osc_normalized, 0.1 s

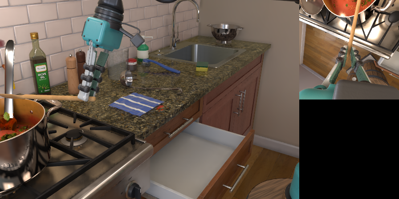R 481 561 1166, -4 37 -93, 52 -79 -34, 11. Camera -126 761 1414, 79 -47 -39, -51 -86 0

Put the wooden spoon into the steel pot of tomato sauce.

[0.008, 0.114, -0.002, 0.018, 0.012, 0.021, 1.00]
